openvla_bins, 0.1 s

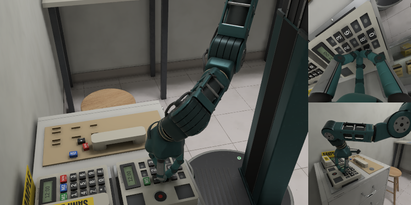R 27 189 826, 0 81 58, 70 41 -58, 0, tips 0 -8 153, 8 5 154, -7 4 154. Base. Camera 696, 0 -81 -58

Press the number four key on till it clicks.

128 129 129 128 128 128 0 128 131 126 125 126 127 131 127 127 128 128 128
